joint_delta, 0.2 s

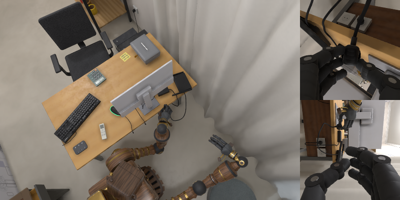R joints 81 6 34 97 -107 -69, 700 -74 872, -21 98 -2, -8 1 100, 0, tips 0 -8 144, 23 2 146, 0 6 147, -23 2 146. L joints 52 -14 119 -59 -110 -51, 582 332 806, 56 64 -53, -82 31 -49, 19, tips 0 18 144, 23 -17 146, 0 -19 146, -23 -11 144. Torso joints 278. Camera 307 -181 2428, 13 37 -92, 81 -57 -12

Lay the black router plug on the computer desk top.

R502500496499500498501t500502499i500500500m500496499r500499500 L509507481479505505485t500492497i500507498m500510497r500500500
